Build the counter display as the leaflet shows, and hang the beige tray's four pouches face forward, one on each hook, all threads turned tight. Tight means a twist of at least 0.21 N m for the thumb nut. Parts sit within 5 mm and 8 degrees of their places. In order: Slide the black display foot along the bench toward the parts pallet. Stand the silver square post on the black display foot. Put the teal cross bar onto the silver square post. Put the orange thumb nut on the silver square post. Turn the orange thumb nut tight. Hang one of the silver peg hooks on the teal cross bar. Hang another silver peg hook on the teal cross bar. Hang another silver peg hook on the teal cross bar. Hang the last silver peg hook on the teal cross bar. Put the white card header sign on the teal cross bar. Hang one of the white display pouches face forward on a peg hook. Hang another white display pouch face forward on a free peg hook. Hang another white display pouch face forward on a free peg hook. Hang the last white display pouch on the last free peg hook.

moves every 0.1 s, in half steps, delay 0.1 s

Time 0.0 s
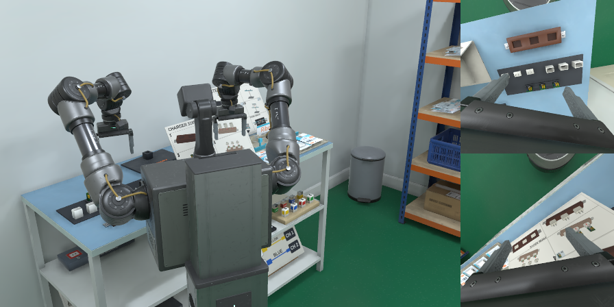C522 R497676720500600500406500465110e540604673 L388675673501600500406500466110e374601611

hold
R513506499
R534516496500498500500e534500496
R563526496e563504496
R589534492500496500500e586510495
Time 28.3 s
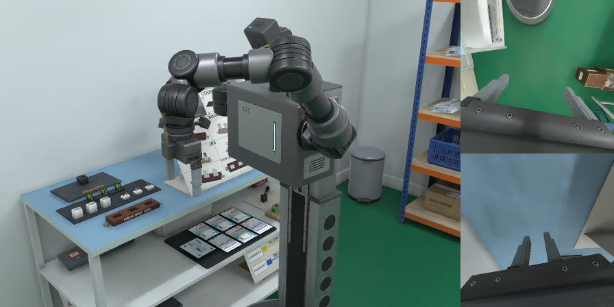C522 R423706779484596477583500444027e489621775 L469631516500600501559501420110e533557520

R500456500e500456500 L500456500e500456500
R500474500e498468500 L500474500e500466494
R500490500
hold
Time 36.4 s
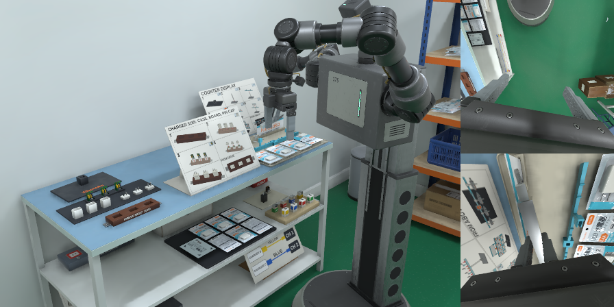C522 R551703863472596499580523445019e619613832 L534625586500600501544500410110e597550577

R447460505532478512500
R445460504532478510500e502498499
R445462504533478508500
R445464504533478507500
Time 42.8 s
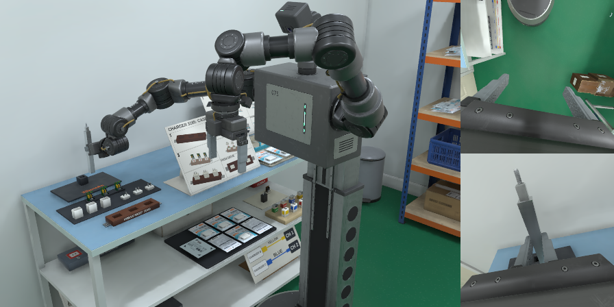C522 R345687719429529565568503573019e427630714 L496625530500600501561500420110e559550534

R487506478
R498502493502500500500
hold
hold
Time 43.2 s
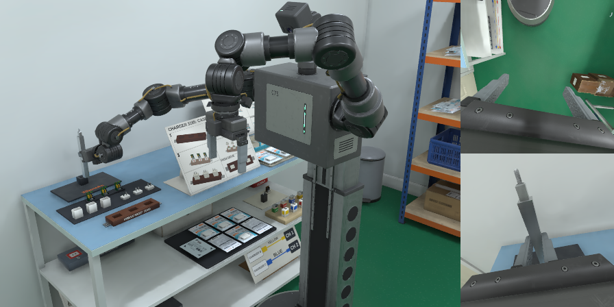C522 R343689715429526565568500573019e427632709 L496625530500600501561500420110e559550534

hold
R491498510
R480498522
R471500534502500500500
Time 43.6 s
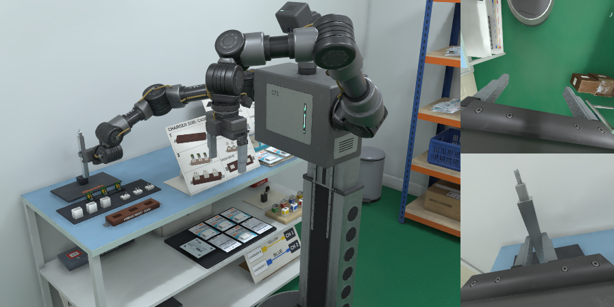C522 R342689716429526566568500573019e427631710 L496625530500600501561500420110e559550534

R468502537
R476508529502498500500
R485512517
hold
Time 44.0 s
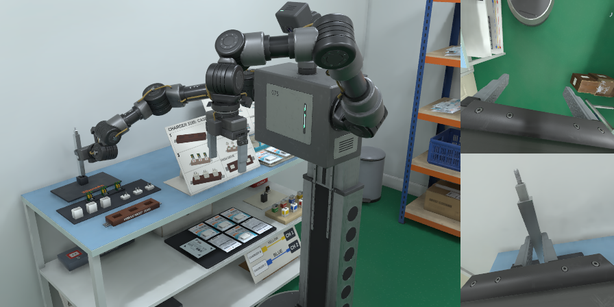C522 R336690722429525566568500574019e427632710 L496625530500600501561500420110e559550534

hold
hold
hold
R500500500
R500502500
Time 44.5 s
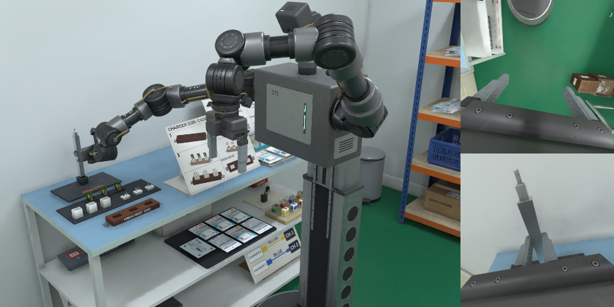C522 R335691722429525565567500574019e427632709 L496625530500600501561500420110e559550534

R502504500
R502506500
R502508500500500502500
R500510500
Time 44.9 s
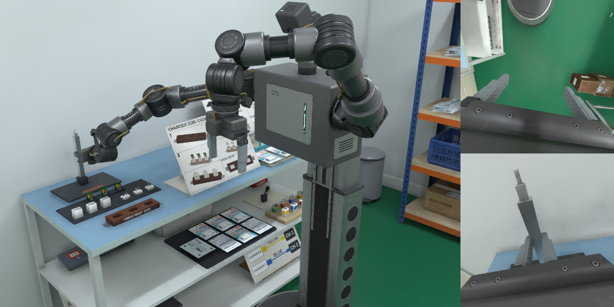C522 R336692723429525565568500574019e427633709 L496625530500600501561500420110e559550534

R500510500
R500512500
R500514500
R500512500
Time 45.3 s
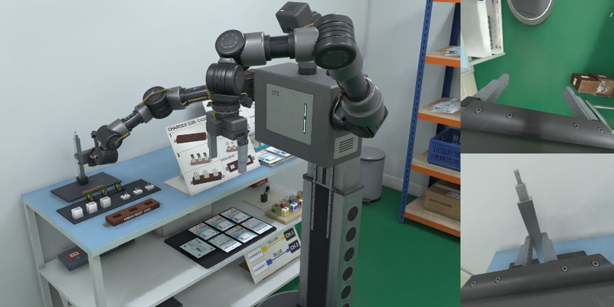C522 R336695722429525565568500574019e427635708 L496625530500600501561500420110e559550534

R500510502
R500510502
R500512500
R500512500
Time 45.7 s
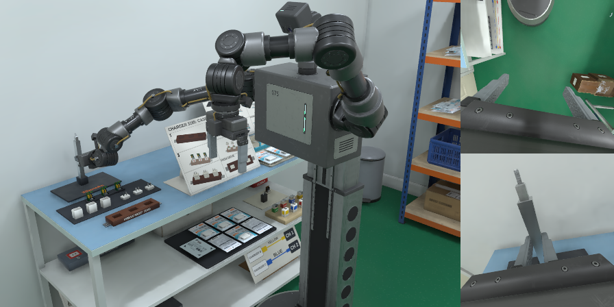C522 R336697722429525565568500574019e427636707 L496625530500600501561500420110e559550534

R500512500
R500512500
R500510500
R500510500
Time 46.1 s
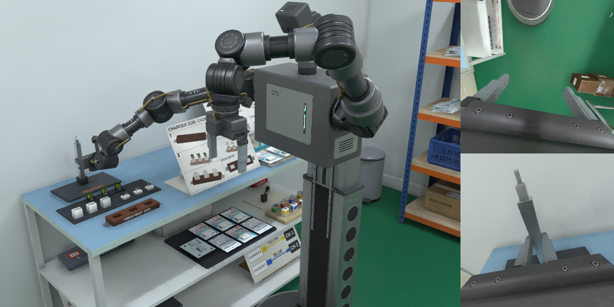C522 R336699722429525565568500574019e428638706 L496625530500600501561500420110e559550534

R500514502
R498502501500500500500
R498502501
hold
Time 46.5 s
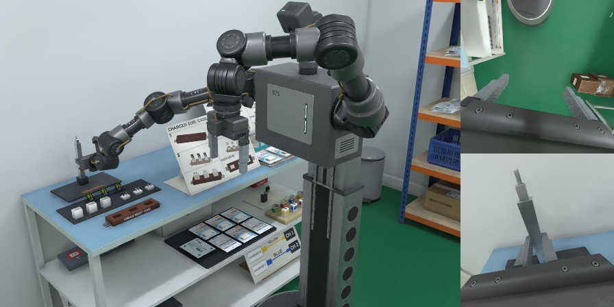C522 R336699722429524566568500574019e428639705 L496625530500600501561501420110e559550534

hold
hold
hold
R500502502500500500511
hold
